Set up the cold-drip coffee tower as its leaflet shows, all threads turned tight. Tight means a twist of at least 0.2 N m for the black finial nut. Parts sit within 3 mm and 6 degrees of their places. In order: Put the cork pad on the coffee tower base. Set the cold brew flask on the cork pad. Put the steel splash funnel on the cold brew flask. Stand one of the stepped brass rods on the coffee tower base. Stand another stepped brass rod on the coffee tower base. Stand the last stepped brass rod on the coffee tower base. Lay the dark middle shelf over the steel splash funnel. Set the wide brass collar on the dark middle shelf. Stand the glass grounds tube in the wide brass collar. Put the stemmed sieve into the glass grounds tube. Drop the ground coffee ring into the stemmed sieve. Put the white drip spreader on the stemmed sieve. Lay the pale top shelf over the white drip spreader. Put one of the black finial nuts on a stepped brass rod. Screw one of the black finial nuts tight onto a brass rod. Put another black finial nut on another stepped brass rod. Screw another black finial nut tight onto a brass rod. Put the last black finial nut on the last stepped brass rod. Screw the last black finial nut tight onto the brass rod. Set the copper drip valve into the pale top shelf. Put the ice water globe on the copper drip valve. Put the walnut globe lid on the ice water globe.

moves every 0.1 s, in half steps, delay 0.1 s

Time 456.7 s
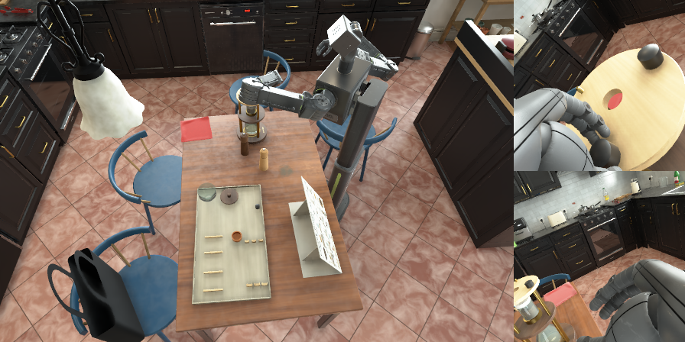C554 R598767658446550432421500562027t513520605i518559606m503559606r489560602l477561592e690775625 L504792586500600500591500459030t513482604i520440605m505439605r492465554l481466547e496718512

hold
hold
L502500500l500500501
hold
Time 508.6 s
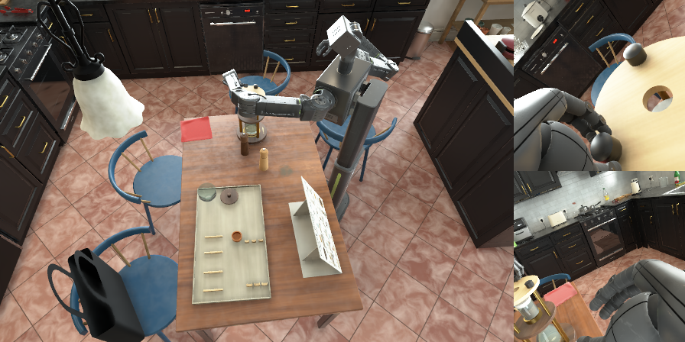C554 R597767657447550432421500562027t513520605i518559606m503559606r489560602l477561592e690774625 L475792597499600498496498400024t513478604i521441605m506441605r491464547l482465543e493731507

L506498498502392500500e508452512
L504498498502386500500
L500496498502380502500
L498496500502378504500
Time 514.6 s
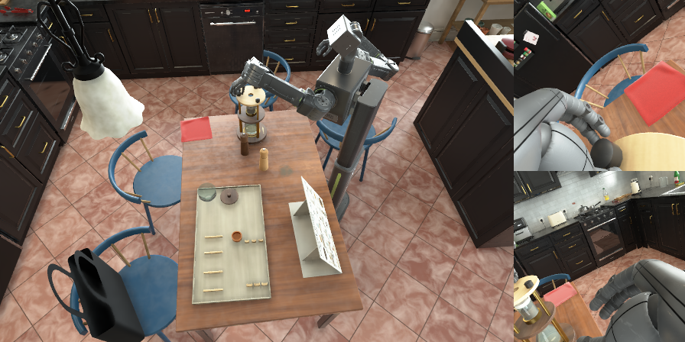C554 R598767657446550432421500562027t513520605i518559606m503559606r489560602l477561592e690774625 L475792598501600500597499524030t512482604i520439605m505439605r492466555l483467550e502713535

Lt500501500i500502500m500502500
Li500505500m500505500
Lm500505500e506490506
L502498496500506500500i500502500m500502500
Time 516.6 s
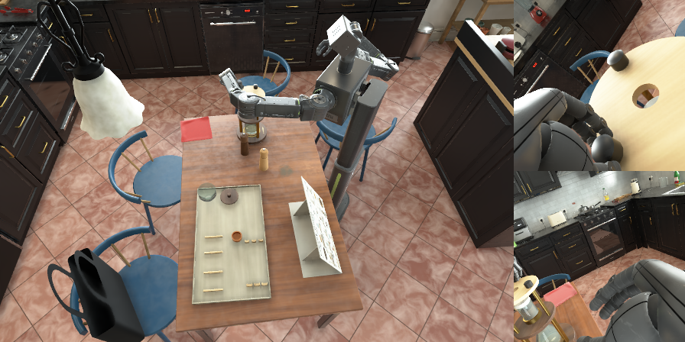C554 R597767657446550432421500562027t513520605i518559606m503559606r489560602l477561592e690774625 L475792597499600498458498409019t513477604i521444606m505447605r492466548l482466544e493735510

L502498498504568498500t498499500r500499502
L504498496502530498500t500495499i498508498m500503499
L502498494t502489497i499509497m500505498r499500500
Lt502493499i499507498m500503499r500499498l500500499
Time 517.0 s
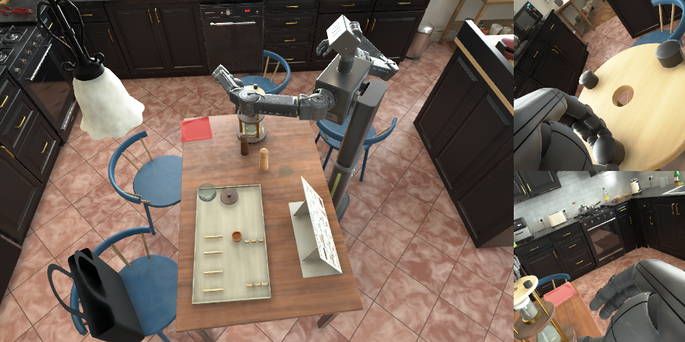C554 R597767657447550432421500562027t513520605i518559606m503559606r489560602l477561592e690774625 L475792598499600500427500432019t511478604i520445606m505447605r492465550l482466545e494740520

Lt502493499i499507498m500504499
Lt503492498r500499498l500499498
L502498496500492500500t501495499i499504499m500502499r499500500l500500499e498490496
L502500496500478500500t500499500i500501500m500500499r500501501l500500501
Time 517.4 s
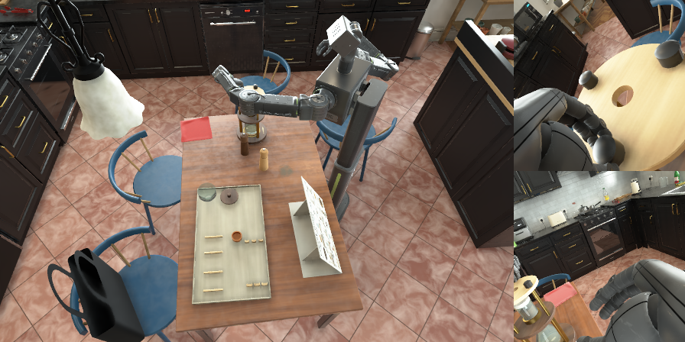C554 R597767657447550432421500562027t513520605i518559606m503559606r489560602l477561592e690774625 L475792598500600500427500432018t511477604i520445605m506448605r492464548l482465543e494740521

L500500494500450500500t500501500i500499500m500499500
L500500494498414500500t500502500i500498500m500498500
L500498494500386500500t501502500i500498500m500498500e500456422
L500498496502376502500t501503500i500498500m500498500
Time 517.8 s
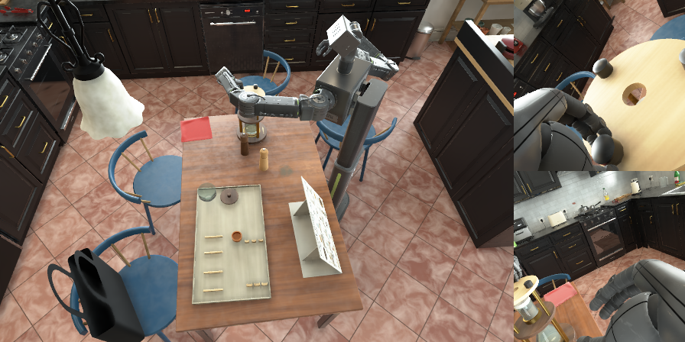C554 R597767657447550432421500562027t513520605i518559606m503559606r489560602l477561592e690774625 L475792597499600498454498411023t510479604i520443606m506445605r492465549l482465544e493738514

L502496496504378500500i500498500m500497500
L504498498504386500500t500501500i500498499
L506498498504390500500e510442504
L506498498502388500500e504476516
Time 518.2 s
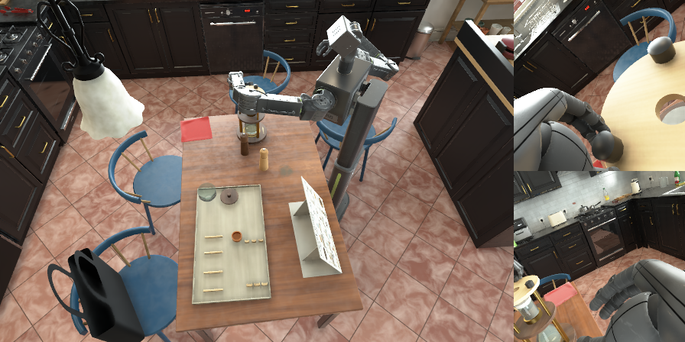C554 R597767657447550432421500562027t513520605i518559606m503559606r489560602l477561592e690774625 L475792597500600498524498403028t511481604i520440605m506442605r492465549l482465544e494725506

L502496500502378502500m500498500r500500501l500500501
L498494500502368502500t501501500r500502502l501501502
L498494502502364504500r500502503l500501502e505490584
L500496500500362504500r500502503e515476610
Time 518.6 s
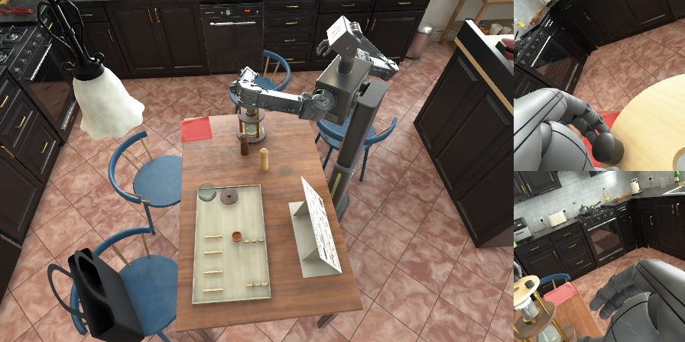C554 R597767657447550432421500562027t513520605i518559606m503559606r489560602l477561592e690774626 L475792597502600499583498444029t511481604i520439605m506440605r492466550l482466546e495722511

L502498500498362504500m500499500r500500502l500500501e533454632
L504498498498386504500t501500500r500500502l500500501e539454620
L502496498498430504500r500499503l501501503
hold
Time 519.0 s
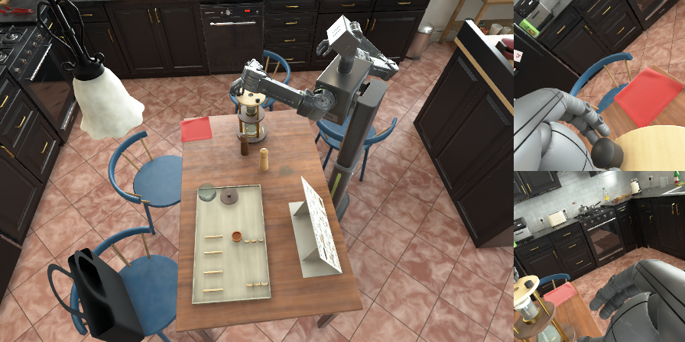C554 R597767657447550432421500562027t513520605i518559606m503559606r489560602l477561592e690774625 L475792597501600500599499516031t512482604i520439605m506439605r492467553l482466547e499716530

hold
L502500494500498500500l500500501
hold
hold
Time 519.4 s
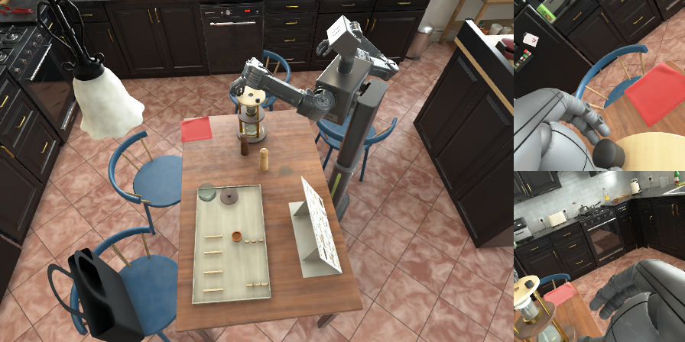C554 R597767657447550432421500562027t513520605i518559606m503559606r489560602l477561592e690774625 L475792597500600500597500523031t513483604i520439605m506439605r492466555l482467550e501715534

hold
L500498498
Lt500498500i500502500m500502500
Lt500496500i500504500m500504500e506490508
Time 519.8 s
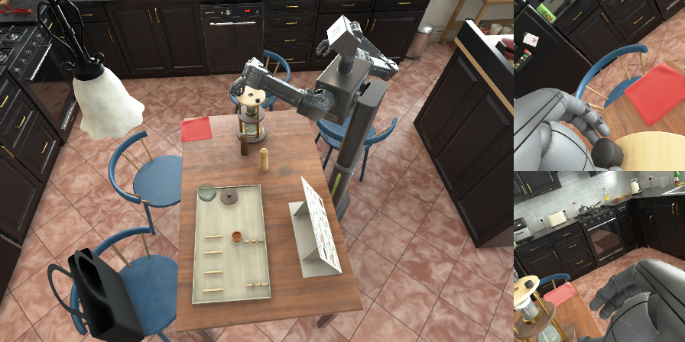C554 R597767657447550432421500562027t513520605i518559606m503559606r489560602l477561592e690774625 L475792597500600500597500523030t513482604i520439605m506439605r492466555l482467550e501715534

L502498496500502500500m500504500
L502498496500508500500t500501500i500504500m500504500
L500498496500518500500t500497500i499500500m500501500
L498500496500550500500t501484496i499506499m499506498r500500499l500500499e494488464
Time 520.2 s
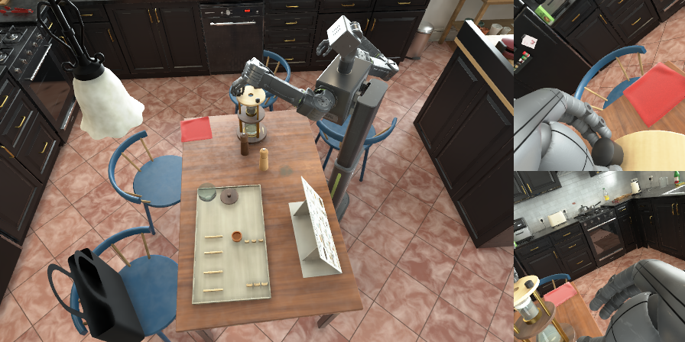C554 R598767657446550432421500562027t513520605i518559606m503559606r489560602l477561592e690774625 L475792597500600500598500521025t513481604i520444605m506444605r492466555l482467550e501713534

L500500496500586498500t503469488i498513496m499513494r500500497l500500498e478510426
L502500496500610498500t505460480i498519493m499518491l501500498e471524400
L500498494502620500500t503467484i498514494m499515493l501500498e469544388
L498498494502622500500t501473489i498512496m499513495r500500498l501499498
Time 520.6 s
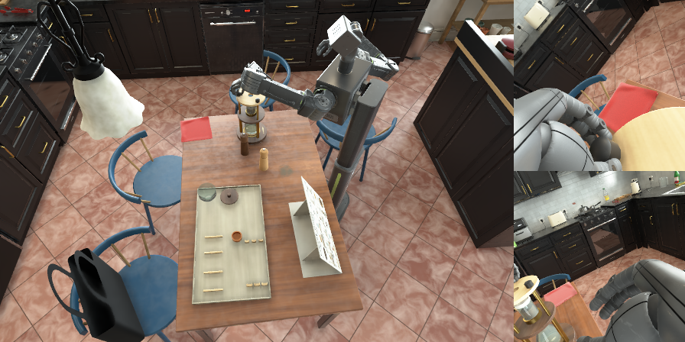C554 R598767657446550432421500562027t513520605i518559606m503559606r489560602l477561592e690774625 L476792598501600499596499471016t515475604i520447604m505446604r492466553l482467548e498714524

L498498494502622500500t500476490i498511496m500512495r500500498
L498498496502616500500t499479492i499510497m501510496r500500498l500500498
L498498496504612500500t497484495i500507499m501507498r500500498l500500498
L498498498504608500500t497487496i499505499m500505498r500500498e490560462
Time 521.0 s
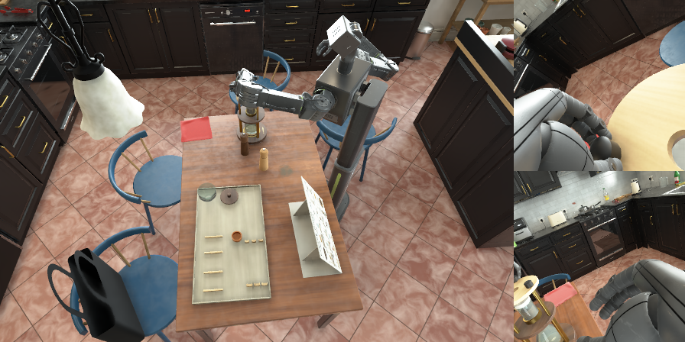C554 R597767657447550432421500562027t513520605i518559606m503559606r489560602l477561592e690774625 L476792597501600498553498415017t515476604i520446604m505446604r492466551l483467546e495719509

L498498498504610500500t496490497i499504499m500504499r500500498l500500498
L496498496502612500500t496493498i499502499m500503499l500499498
L496498496502618498500t496493498r499499499
L498500498502620498500t497490497i500505499m500505498
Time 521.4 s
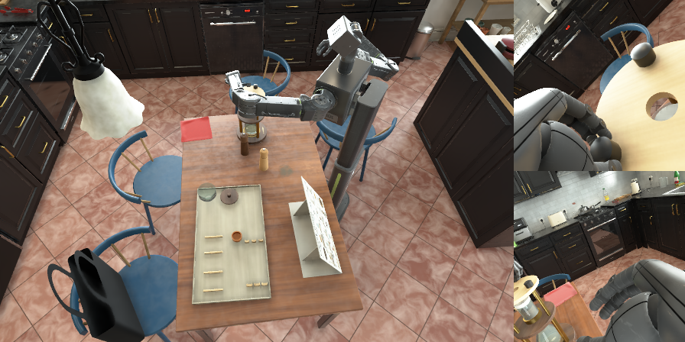C554 R598767657446550432421500562027t513520605i518559606m503559606r489560602l477561592e690774625 L475792597499600498491497400019t514477604i520445605m505445605r492467549l482466544e494730506

L500500498504622498500t497486496i499507498m500507497e499544586
L500498498504602498500t498484495i499508498m500509497r500499499l500499500
L500498498502564498500t498484495
L500498498r500499499
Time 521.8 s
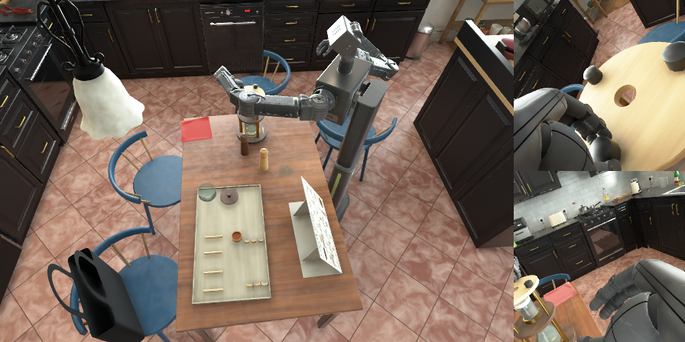C554 R597767657447550432421500562027t513520605i518559606m503559606r489560602l477561592e690774625 L475792597499600500431499427018t514476604i520445605m505445605r491465548l482465543e493739517

Lt498485495r500499499
Lt498486496
hold
Lt498488497i499507498m500509497
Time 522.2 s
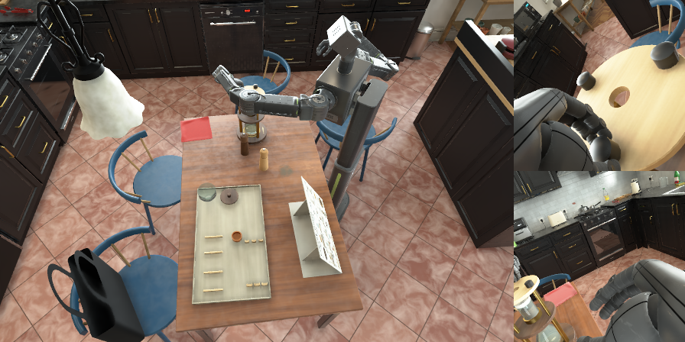C554 R598767657446550432421500562027t513520605i518559606m503559606r489560602l477561592e690774625 L475792597499600500427499432018t513476604i520445605m505445605r492464547l482465543e494740521

L500498498500492500500t499494498i499503499m500504498
L500498496500476500500t500500499i500499500m499500500
L498498496500450500500t500501500m500499500e496484452
L498498494500420500500t500501500i500498500m500499500
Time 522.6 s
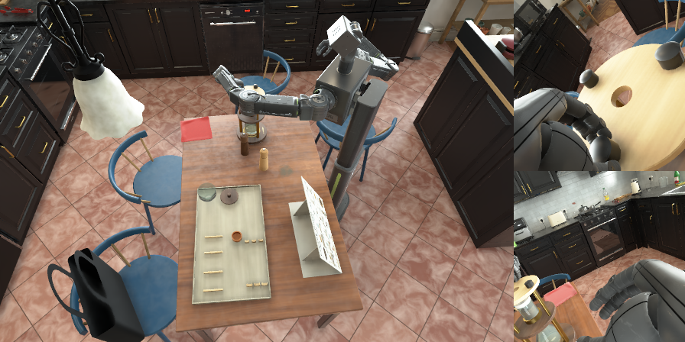C554 R597767657447550432421500562027t513520605i518559606m503559606r489560602l477561592e690774625 L475792598499600499432499426020t513477604i520444605m505444605r492464547l482465543e494740519

L500498496500396500500t500502500i500498500m500499500e500456428
L500500496502384500500t500503500i500498500m500498500
L502498496504384500500t500503500i499499500m500497500
L504498498504390500500m500498500
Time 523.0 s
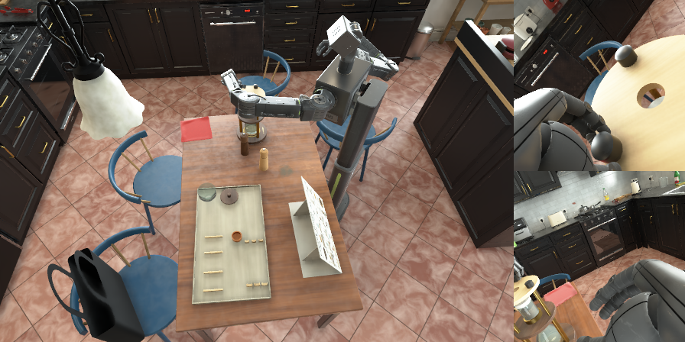C554 R597767657447550432421500562027t513520605i518559606m503559606r489560602l477561592e690774625 L475792597499600498486497401025t513479604i520440605m505441605r492464547l482465543e493733508

L506496498504394500500e510438500
L504498498502392500500e504472512
L502496500502386500500
L500496500502382502500i500500499
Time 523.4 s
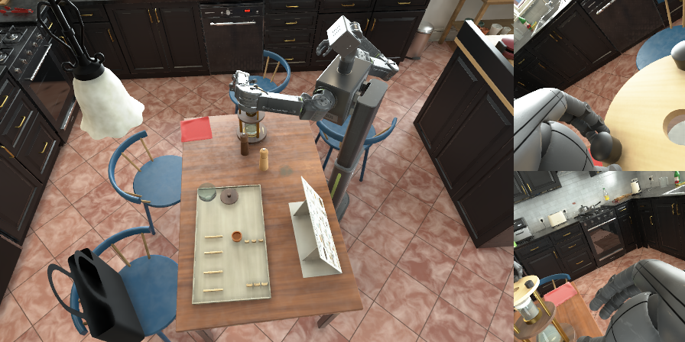C554 R597767657447550432421500562027t513520605i518559606m503559606r489560602l477561592e690774625 L475792597501600498549498413028t513480604i520440605m505440605r492464547l482465543e495723506

L498496500502380502500t500501500r500501502l500501502e502490566
L500498500502380502500i500499500r500501503l500502503e507486582
L500498500500380502500r500502504l501502505e515476600
L502498498498380502500t500501501r500501505l500501504e531456618
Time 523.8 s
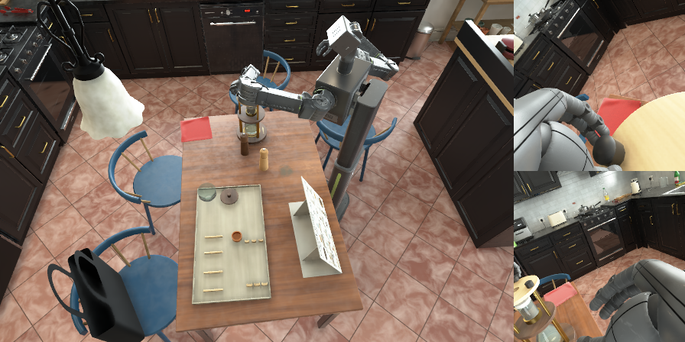C554 R597767657447550432421500562027t513520605i518559606m503559606r489560602l477561592e690774625 L475792597502600500594498466029t513481604i520440605m505440605r492465549l482466545e495721515

L502498498496392502500e543446620
L502496498498428502500
L502496498498464502500r500500502l501500501
hold
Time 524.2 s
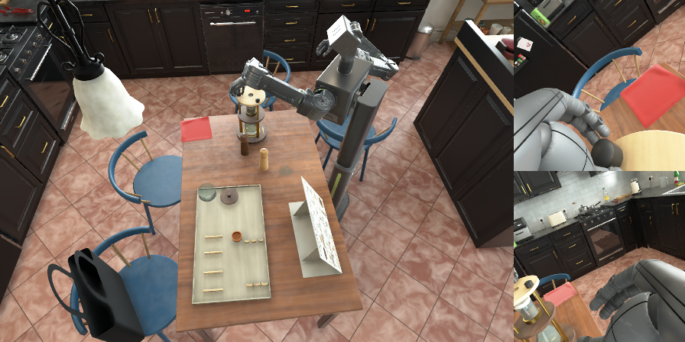C554 R598767658447550432421500562027t513520605i518559606m503559606r489560602l477561592e690774625 L475792598501600501598499521030t513482605i519439605m505440605r492466553l482467548e501714533

hold
Lr500500501l500500501
L502498496t499498500i500503500m500504500
Li500504500m500505500e506490506
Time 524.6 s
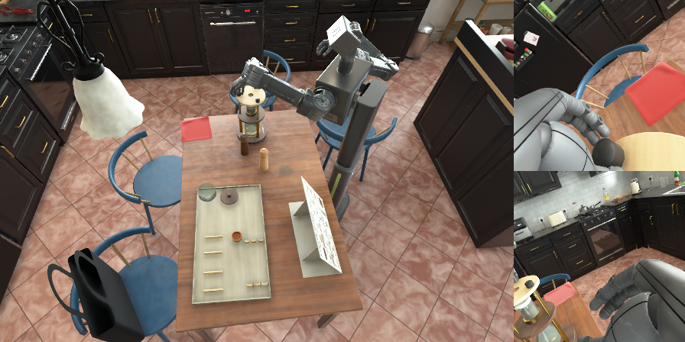C554 R597767657447550432421500562027t513520605i518559606m503559606r489560602l477561592e690774625 L475792597500600500597500524030t513482605i519439605m505440605r492466555l482467550e501714535

L502498496500504500500i500504500m500505500
L502498496500508500500t500497499i501500500m500501500
L502500494500524500500t501486497i500504499m500504498r500500499l500500499
L500500494500558500500t502475491i499509497m500509495r500500498l500500498
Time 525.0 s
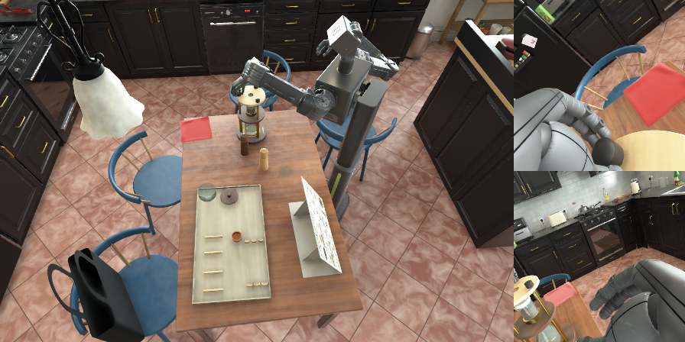C554 R598767657446550432421500562027t513520605i518559606m503559606r489560602l477561592e690774625 L476792597500600500598500521024t513480605i520443605m505445605r492466555l482467550e502712535

L500500496500592498500t503467485i498515495m499514493r500500497l501500498e473514416
L500498496500614498500t502472488i498511496m499512495l501500498e465538392
L498498494502620500500i498512497m499513495r500500498l501500498
L496498494502622500500t501475490r500500498
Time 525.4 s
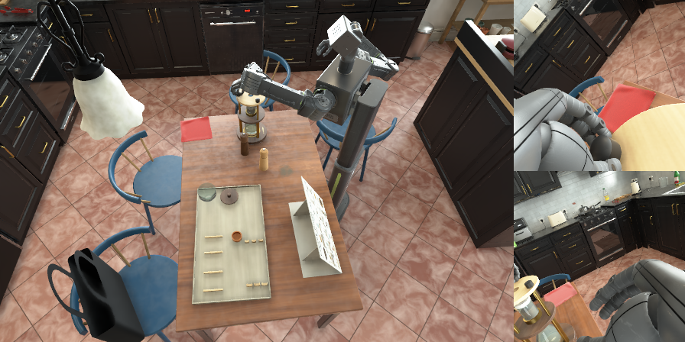C554 R598767657446550432421500562027t513520605i518559606m503559606r489560602l477561592e690774625 L476792597501600498595498468017t515475604i519445604m504446604r492466552l483467548e498714524

L498498496502622500500t500477491i499511497m500511496r500500498l500500498e487536416
L500498496502618500500t498480493i500509497m501508497r500500498l500500498
L498498496504614500500t497486495i500506498m501506498r500500498
L498498496504610500500t496489497i500504499m501505499r500500498l500500498
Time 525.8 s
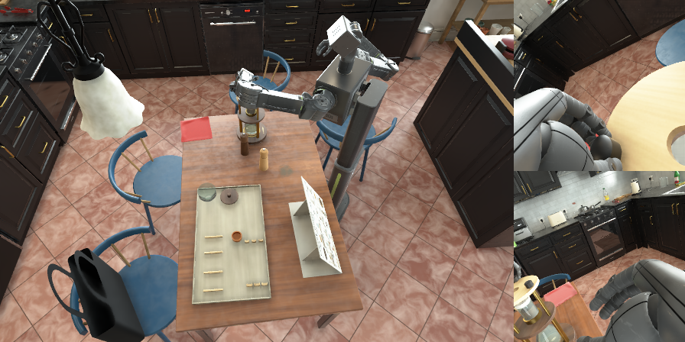C554 R597767657447550432421500562027t513520605i518559606m503559606r489560602l477561592e690774625 L476792597500600497551497414018t515475604i520445605m505446605r492467550l482467545e495720509

L498498496504608500500t497492498i499503499m500504499r500499498l500499498
L498498496504612500500t497491498i499504499m500506498
L498500496502618498500e492572536
L500500498502622498500t498488496i499506498m500507497r499499499l500499499
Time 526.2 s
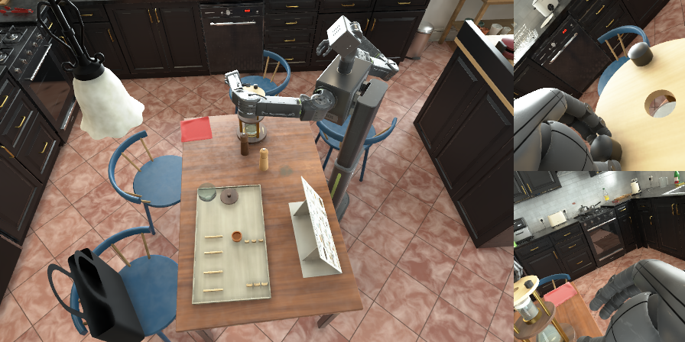C554 R598767657446550432421500562027t513520605i518559606m503559606r489560602l477561592e690774625 L475792597499600498487498401019t513476604i520444605m505445605r492466548l482466543e494730506

L500500498502622498500t499487496
L502498498504594496500
L502498498502554496500t499484495i499508498m499509497r500499499
Lt499481493i499509498m499510496
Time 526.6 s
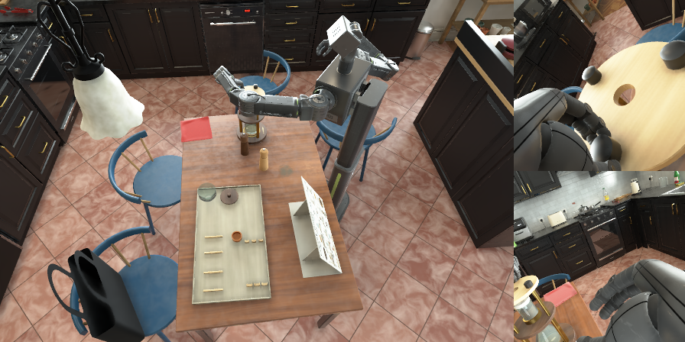C554 R597767657447550432421500562027t513520605i518559606m503559606r489560602l477561592e690774625 L475792597499600500430499428019t513476604i520444605m505445605r491465547l482465543e493739518

L500498494500506500500t499485495i499507498m500509497
L500498494t499488496i500506498m500508497r500499500
hold
Lm500508497
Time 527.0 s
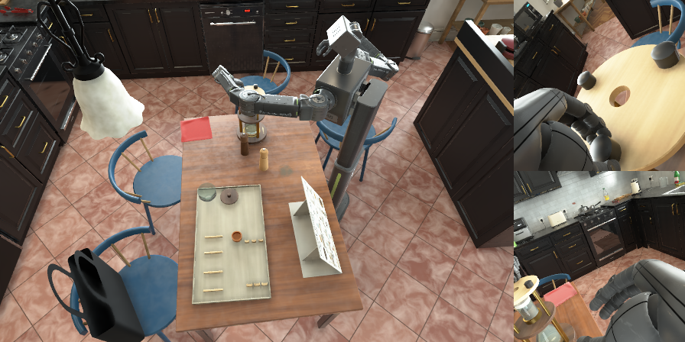C554 R597767657447550432421500562027t513520605i518559606m503559606r489560602l477561592e690774625 L475792597500600500427500432019t513476604i520445604m505445605r492464547l482465542e494740520

Lt499489497i499505499m500507498
L502498496500488500500t499495499i499502500m500503499e498488490
L502498496500472500500t500501500i500499500m499500500
L500498496500444502500m500499500
L500500496500414502500t500502500i500498500m500499500
L498500494500392500500t500502500i500498500m500498500
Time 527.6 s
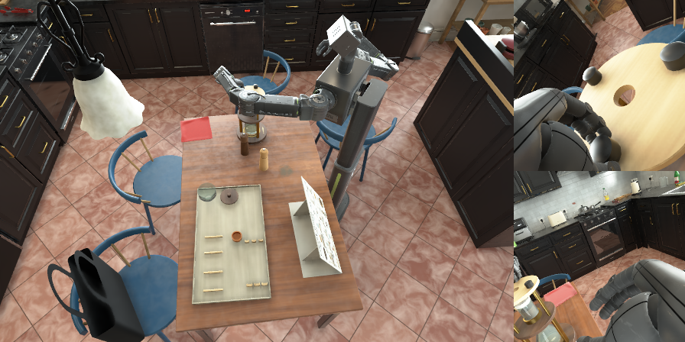C554 R598767657447550432421500562027t513520605i518559606m503559606r489560602l477561592e690774625 L476792597499600499438499422021t513477604i520443605m505443605r492464547l482465542e493738516

L500498496502382500500t500503500i500498500e506438440
L502498496504384500500i500499500
L504496498504390500500
L506498498504392500500e508450504
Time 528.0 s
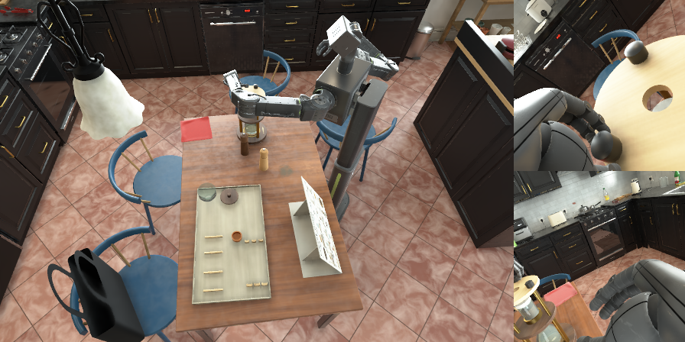C554 R597767657447550432421500562027t513520605i518559606m503559606r489560602l477561592e690774625 L475792597499600497499497400026t513479604i521440605m505441605r492464547l482465542e494729506

L504496498502390500500
L502496500502384500500
L498496500502380502500
L500498500502378504500t500502500m500499500r500502502l500501503
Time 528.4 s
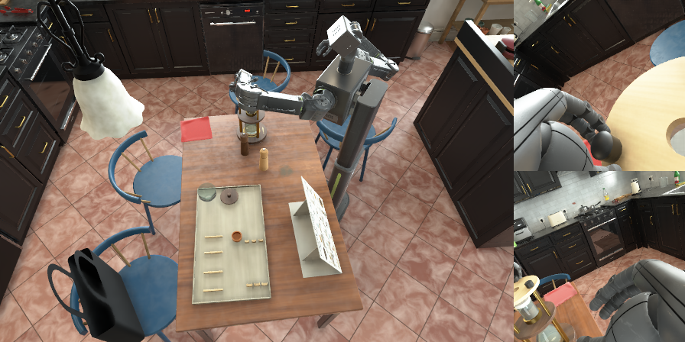C554 R597767657447550432421500562027t513520605i518559606m503559606r489560602l477561592e690774625 L476792597501600498561498421027t513480604i521440605m505441605r492464547l482465542e495722508

L500498500500378504500r500503504e509488590
L502498500500378502500m501499500r500501504l500502505e521468608
L502498498498380502500i499500500r500501503l500501502e541442630
L504498498498398502500e547444616
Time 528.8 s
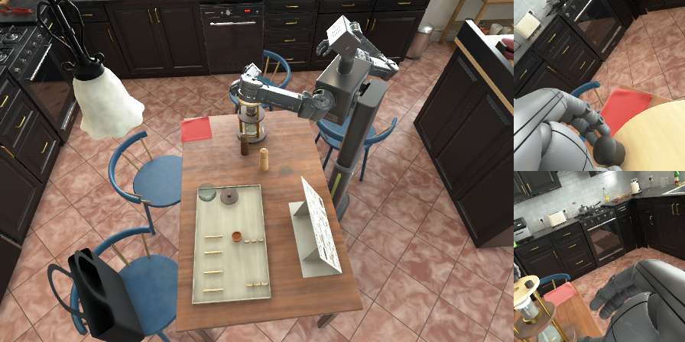C554 R597767657447550432421500562027t513520605i518559606m503559606r489560602l477561592e690774625 L475792597501600500598499481029t513481604i521440605m505440605r492466550l482466546e496720521

L502494498498434502500m500499500r500500502l501500501
Lr500500502
L500498494
Lr500500502l500500501
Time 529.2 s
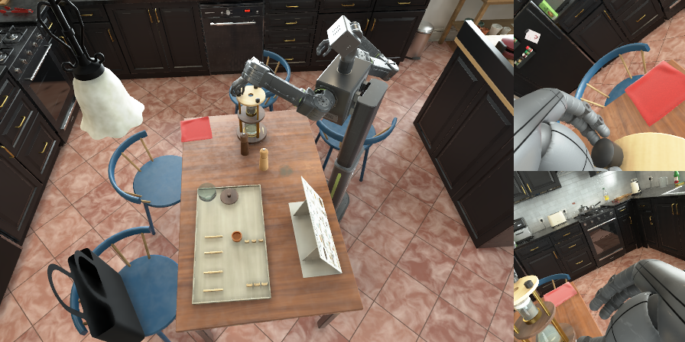C554 R598767658446550432421500562027t513520605i518559606m503559606r489560602l477561592e690774625 L475792598500600500596499527030t513482604i520440605m505439605r492466553l482467547e502713535

Ll500500501
Lr500500502l500500501
Ll500500501
L502500498l500500501
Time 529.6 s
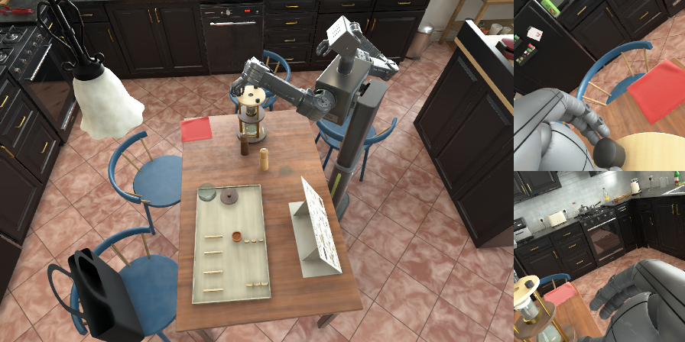C554 R597767657447550432421500562027t513520605i518559606m503559606r489560602l477561592e690774625 L475792597501600500596499527030t513482604i520440605m505439605r492466554l482467549e502713536

L502500498
hold
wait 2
Lt500496500i500504500m500505500
L500498496500502500500
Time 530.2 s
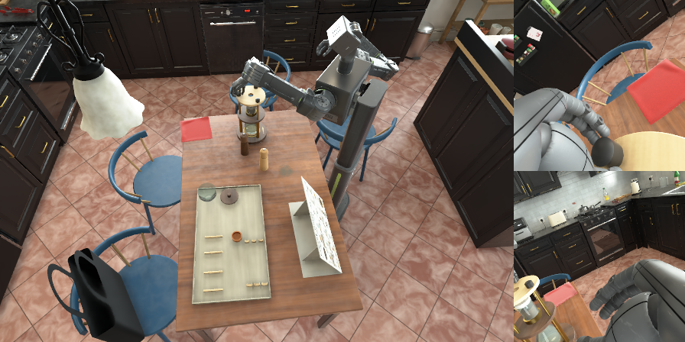C554 R597767657447550432421500562027t513520605i518559606m503559606r489560602l477561592e690774625 L476792597501600500596499527030t513482604i520440605m505439605r492466555l482467550e502713536

L500498496500508500500i500504500m500505500
L500498496500518500500t500501500i500499500m500501500
L500500496500552500500t501490498i500503499m500504498r500500499e492488464
L502500496500586500500t502476492i499510497m499510495r500500498l501500498e476508426
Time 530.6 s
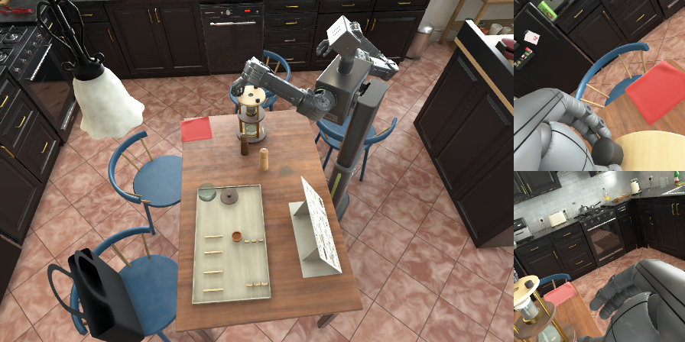C554 R598767657446550432421500562027t513520605i518559606m503559606r489560602l477561592e690774625 L475792597501600500597499523024t513480604i520443605m505444605r492466555l482467550e502713535

L502498496502612500500t504464483i498517494m499516492r500500497e465528394
L500498494502620500500m499515493
L498498494502624500500t502468485i498516495m500517493r500500498l500500498e475546390
L498498496502624500500t500471487i498515495m500516493r500500498
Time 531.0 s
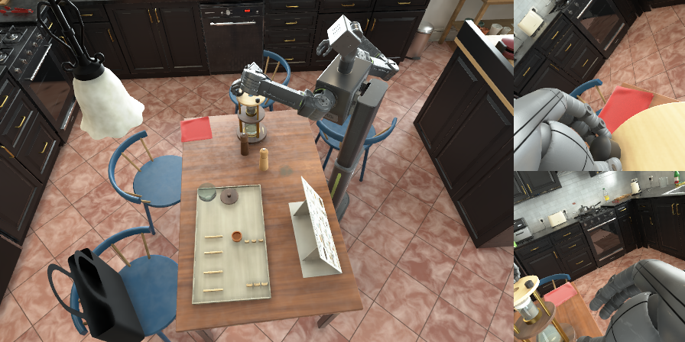C554 R598767657446550432421500562027t513520605i518559606m503559606r489560602l477561592e690774625 L476792598501600499594499466016t516475603i519446604m504446604r492466553l482467548e497715521

L498498496502620500500t499474489i498514496m500514494r500500498l500500498
L498498496502614500500t498479492i499510497m499511496r500500498l501499498
L500498496504608500500t497485495i499506498m500507497r500500498e490554466
L498498498504608500500t496490497i500504499m500505498r500500498l500499498
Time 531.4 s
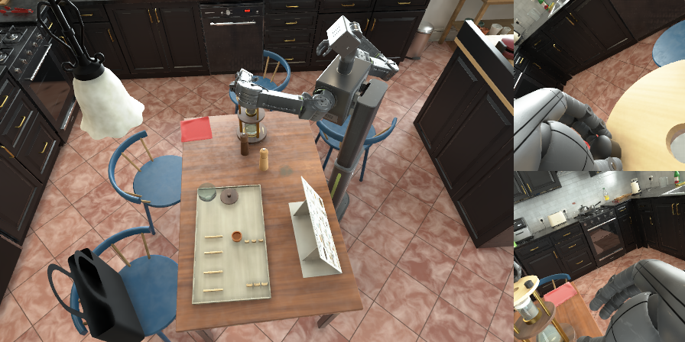C554 R597767657447550432421500562027t513520605i518559606m503559606r489560602l477561592e690774625 L476792597500600498548498412017t516475604i519446605m505446605r492466551l482467546e495721508

L498498496502610498500t496494499i499502500m500503499r500499498
L498498496502616498500t496495499
L498498496502622498500t496492498i499504499m500505498l500499499
Re500498502 L500500498504624498500m500506498r500499499e501546584
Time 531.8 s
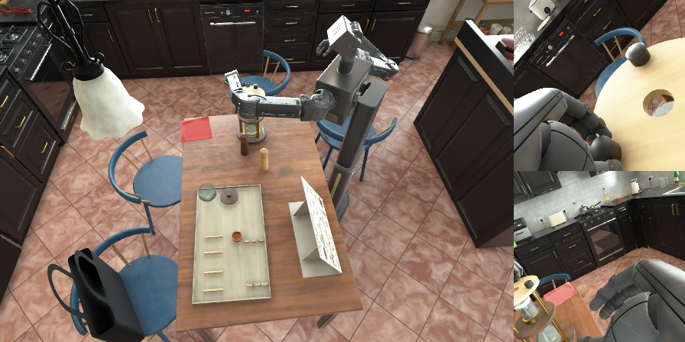C554 R598767657446550432421500562027t513520605i518559606m503559606r489560602l477561592e690774625 L475792597499600497485497401019t514476604i520445605m505445605r492466548l482466544e493733507

L500498498504606496500
L502498500502568498500t497490497i500506498m500507498
L502498498t498488496m500508497r499499499
Li499506498
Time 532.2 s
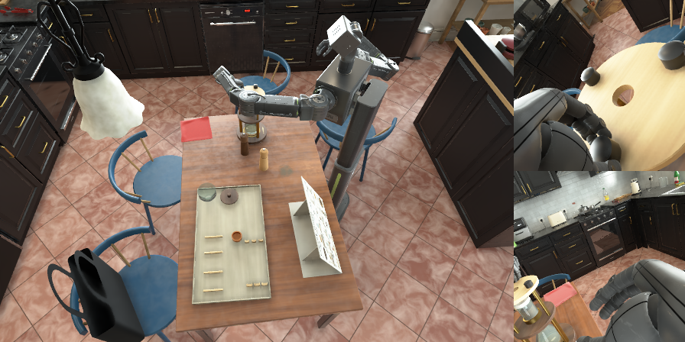C554 R597767657447550432421500562027t513520605i518559606m503559606r489560602l477561592e690774625 L475792597499600500430499429019t513476604i520445605m505445605r492465548l482465543e494740519

L500498494500502500500
hold
Lt499487496i499506498
L500498498i499507498m499509496
